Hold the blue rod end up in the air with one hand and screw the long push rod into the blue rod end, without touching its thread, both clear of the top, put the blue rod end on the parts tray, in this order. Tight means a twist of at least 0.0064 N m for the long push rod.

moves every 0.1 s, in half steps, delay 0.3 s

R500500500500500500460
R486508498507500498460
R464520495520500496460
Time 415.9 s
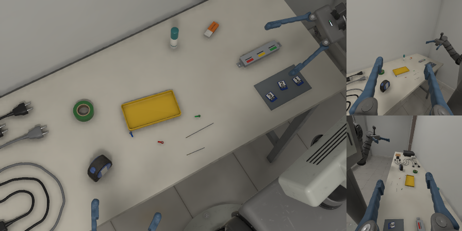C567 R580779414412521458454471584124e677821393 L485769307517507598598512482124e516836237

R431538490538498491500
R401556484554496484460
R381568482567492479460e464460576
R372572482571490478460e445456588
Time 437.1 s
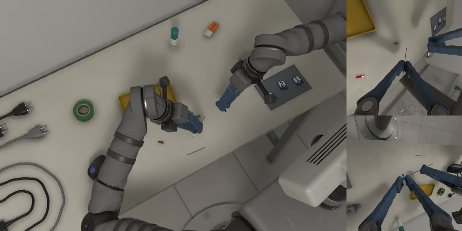C567 R547825394463591479433459438007e649775435 L532833379561579505579439494000e467812302

R460444494508476512500 L518488492428424473500
R463448494508478512500 L519488493425428470500
R467456495506480511500 L519488493422430470500
R473462494505482510500 L519488493422432470500
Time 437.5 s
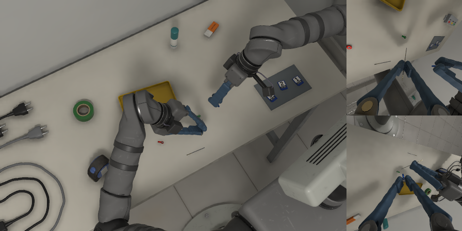C567 R541815393460589477446457427007e644772437 L535830378570571508557437553000e475821299

R476468494505486510500 L518486495420434469500e562544494
R478474494503488508500 L518486495418436469500e566542495
R483480492503490505500 L518486495416440468500e558534495
R488486492502492504500 L517484496413444468500e547526496
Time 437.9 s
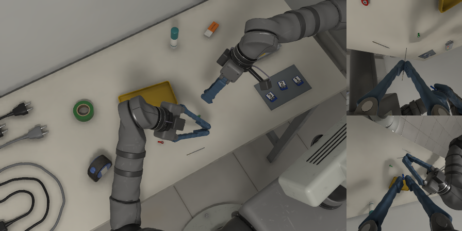C567 R535808392458587476457457420007e638768438 L537829377578562509522459589000e483829297

R492492491 L515482498413446468500e545522498
R497498492 L513480501412448467500e538518499
R501504493501500501500 L510478504415454466500
R503508494 L500476508439468475500
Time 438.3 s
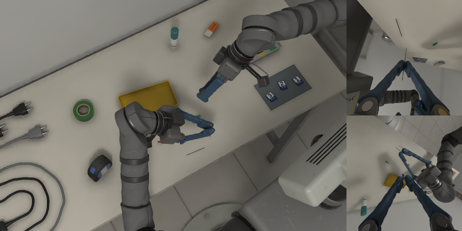C567 R532803391456586474466457416007e635767439 L541826376585551512478512597000e493835296

R504508496 L496476513
R504508496 L491478513
L492482512
R503504497 L495488509
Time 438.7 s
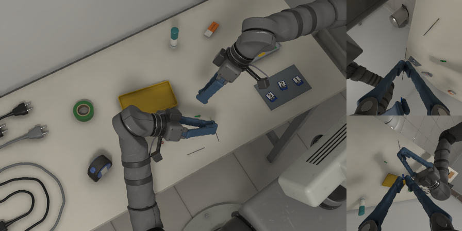C567 R531803390455586475467458416007e635767439 L542822376590541514462560571000e500838297

L497494506500500500500
L499498501
hold
hold
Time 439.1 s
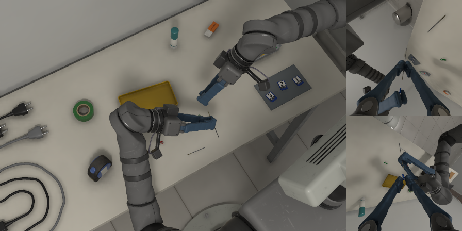C567 R532804389455586475467458416007e635768439 L541819378591540515461563567000e499837300

L509498505503496497500
L515496511505492494500
L513492512
L502490510
L495488509
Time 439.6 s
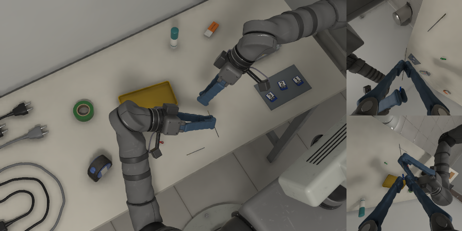C567 R532805389455586475467458416007e636768439 L541819379591540515461563567000e499837300

L493488507
hold
hold
hold
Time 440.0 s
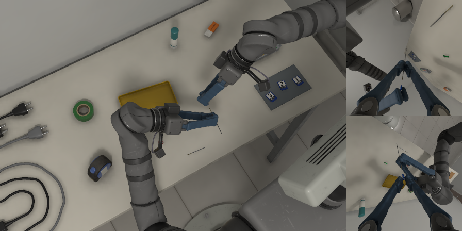C567 R532805389455586475467458416007e636768439 L542817380591537519461563567000e502838300

hold
L497496503
L496492504
L495490506
L495490506
